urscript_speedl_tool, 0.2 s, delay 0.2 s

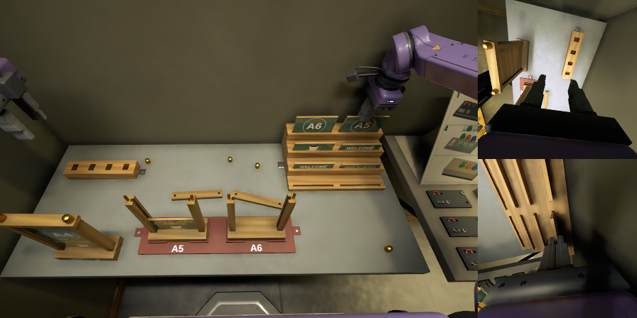R 364 478 494, 0 100 8, -1 -8 100, 5. L -435 354 341, 0 100 0, -1 0 100, 46. Head -1 54. Camera 656, 0 81 58, 100 0 0

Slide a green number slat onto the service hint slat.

speedl(in_tool([0.135, -0.049, -0.148, 0.02, 0.00, 0.00]), a=5) # right
rq_move(255) # right
speedl(in_tool([0.000, 0.000, 0.000, 0.00, 0.00, 0.00]), a=5) # left
rq_move(131) # left
set_head([0.00, 0.00])
